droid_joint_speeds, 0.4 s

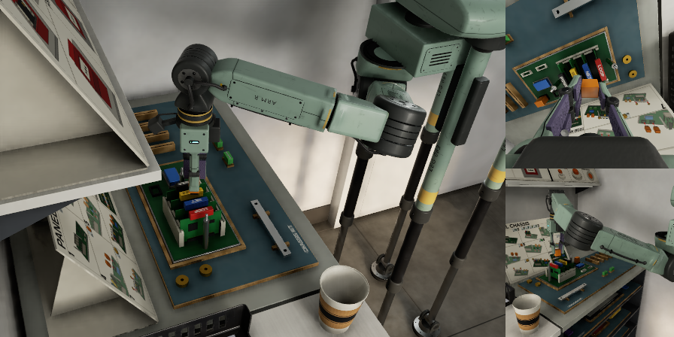R joints -62 111 80 93 68 99 -14, 723 101 172, -1 0 -100, 36 93 0, 27. Torso joints 558. Base. Camera 1024 915 932, -36 -68 -64, -91 41 8

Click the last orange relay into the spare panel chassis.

[0.56, 0.08, 0.25, -0.13, -0.04, -0.18, -1.04, 1.00, 0.000, 0.000, 0.000, 0.000]
